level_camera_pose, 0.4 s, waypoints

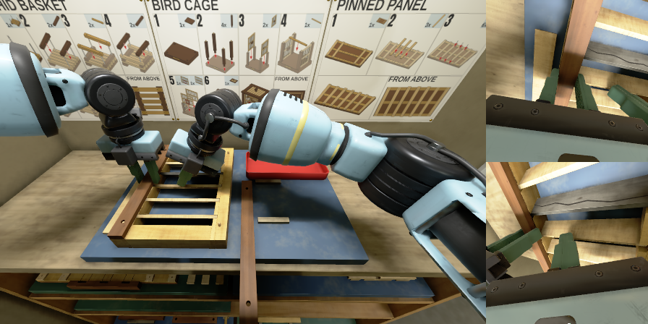R -148 311 307, -51 86 1, 86 51 -1, 0. L -236 311 315, 0 100 -1, 100 0 -1, 27. Base. Head -1 40. Camera 385, 0 64 77, 100 0 0
R463578327449586501586551499000 L441578329500600499600500499027 B500500500 E500500

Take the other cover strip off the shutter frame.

R463582327450587500587550499001 L441573329500600499600500499000
